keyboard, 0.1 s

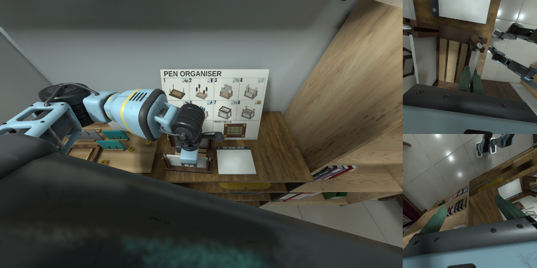R 366 183 57, 0 100 0, -97 0 26, 110. L -32 463 224, -1 100 0, -9 0 -100, 4. Base. Head 15 53. Camera 542, 0 80 60, 100 0 0

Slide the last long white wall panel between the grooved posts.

L> f3 z14
